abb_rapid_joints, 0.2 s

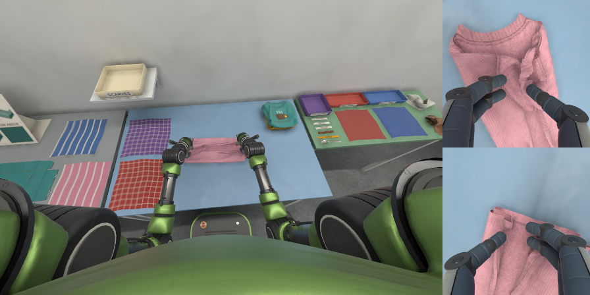R joints -9 -6 101 10 -37 159, 555 -144 799, 34 -1 -94, -87 -38 -31, 28, tips 0 -23 146, 12 22 147, -12 22 147. L joints -6 -11 108 14 -40 154, 530 165 818, 34 1 -94, 87 -39 31, 28, tips 0 23 145, 12 -22 147, -12 -22 146. Torso joints 632. Base. Camera 97 -3 1619, 48 -2 -88, -4 -100 0
T_ROB_R: MoveAbsJ [-9.0,-6.3,101.1,9.8,-36.8,159.2], vmax, fine, tool0;
T_ROB_R: g_MoveTo 27.7;
T_ROB_R: Set_thumb [0.0,-22.9,145.8];
T_ROB_R: Set_index [11.5,21.8,147.0];
T_ROB_R: Set_middle [-11.5,21.9,146.9];
T_ROB_L: MoveAbsJ [-5.7,-10.6,108.2,14.4,-40.2,153.5], vmax, fine, tool0;
T_ROB_L: g_MoveTo 27.5;
T_ROB_L: Set_thumb [0.0,22.8,145.5];
T_ROB_L: Set_index [11.5,-21.7,146.6];
T_ROB_L: Set_middle [-11.5,-21.8,146.4];
Set_torso [631.6];
Set_base [0.0,0.0,0.0];

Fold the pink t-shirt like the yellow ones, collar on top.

T_ROB_R: MoveAbsJ [-8.3,-5.2,103.5,11.2,-43.9,157.8], vmax, fine, tool0;
T_ROB_R: g_MoveTo 28.0;
T_ROB_R: Set_thumb [0.0,-22.6,145.8];
T_ROB_R: Set_index [11.5,21.9,146.9];
T_ROB_R: Set_middle [-11.5,22.1,146.8];
T_ROB_L: MoveAbsJ [-4.9,-9.2,110.3,15.8,-47.9,151.9], vmax, fine, tool0;
T_ROB_L: g_MoveTo 27.3;
T_ROB_L: Set_thumb [0.0,22.9,145.4];
T_ROB_L: Set_index [11.5,-21.9,146.5];
T_ROB_L: Set_middle [-11.5,-21.1,146.4];
